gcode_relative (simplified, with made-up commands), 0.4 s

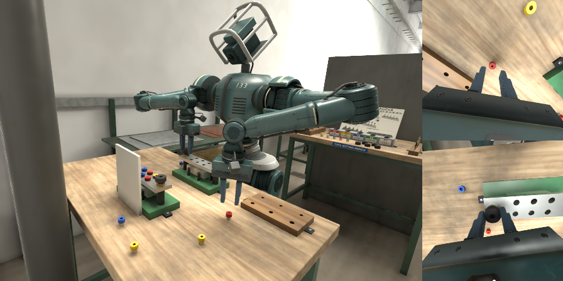R 269 -96 113, 0 0 -100, -16 99 0, 33. L 379 259 70, -1 0 -100, 50 -87 0, 31. Base. Camera 854 651 402, -68 -69 -25, -72 69 5

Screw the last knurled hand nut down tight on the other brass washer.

T1 G91 G1 X-0.1 Y-0.4 Z0.1 A-0.1 B-0.1 C-0.2 S47.6
